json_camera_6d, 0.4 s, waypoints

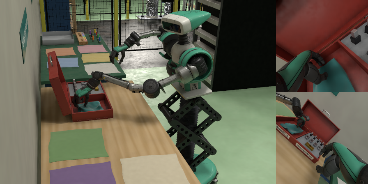R -151 -208 2290, -24 92 31, -87 -7 -48, 36, tips 15 21 124, 24 72 125, 6 73 125, -10 40 66, -21 39 60. L -350 79 2015, -7 91 40, 96 -5 26, 30, tips 15 -24 124, 23 -69 125, 6 -70 125, -10 -40 66, -21 -39 59. Base. Camera 951, 2 -91 -41
{"right": {"position": [-0.151, -0.208, 2.290], "rotation": [0.423, 0.387, -0.820, -0.873, -0.070, -0.483], "gripper": 0.036, "thumb": [0.015, 0.021, 0.124], "index": [0.024, 0.072, 0.125], "middle": [0.006, 0.073, 0.125], "ring": [-0.010, 0.040, 0.066], "little": [-0.021, 0.039, 0.060]}, "left": {"position": [-0.350, 0.079, 2.015], "rotation": [-0.254, -0.407, 0.877, 0.965, -0.045, 0.258], "gripper": 0.030, "thumb": [0.015, -0.024, 0.124], "index": [0.023, -0.069, 0.125], "middle": [0.006, -0.070, 0.125], "ring": [-0.010, -0.040, 0.066], "little": [-0.021, -0.039, 0.059]}, "base": [0.000, 0.000, 0.000]}

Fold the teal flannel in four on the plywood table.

{"right": {"position": [-0.151, -0.208, 2.290], "rotation": [0.423, 0.387, -0.820, -0.873, -0.070, -0.483], "gripper": 0.036, "thumb": [0.015, 0.021, 0.124], "index": [0.024, 0.072, 0.125], "middle": [0.006, 0.073, 0.125], "ring": [-0.010, 0.040, 0.066], "little": [-0.021, 0.039, 0.059]}, "left": {"position": [-0.348, 0.094, 2.022], "rotation": [-0.254, -0.412, 0.875, 0.966, -0.069, 0.248], "gripper": 0.030, "thumb": [0.015, -0.024, 0.124], "index": [0.023, -0.069, 0.125], "middle": [0.006, -0.070, 0.125], "ring": [-0.010, -0.040, 0.065], "little": [-0.021, -0.039, 0.059]}, "base": [0.000, 0.000, 0.000]}
